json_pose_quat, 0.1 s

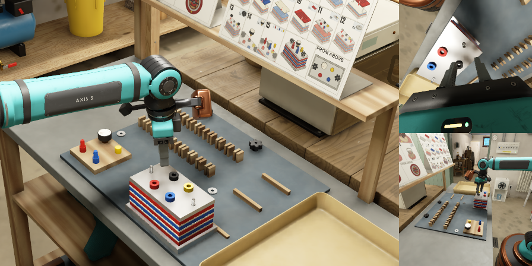R 574 -125 175, 7 -2 -100, 62 79 3, 41. Base. Camera -331 -1087 1146, 60 56 -56, 71 -71 5
{"arm": {"position": [0.574, -0.125, 0.175], "rotation": [0.036, 0.326, 0.945, 0.001], "gripper": 0.041}, "base": [0.000, 0.000, 0.000]}

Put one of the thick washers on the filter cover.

{"arm": {"position": [0.604, -0.054, 0.163], "rotation": [0.041, 0.217, 0.975, 0.006], "gripper": 0.040}}
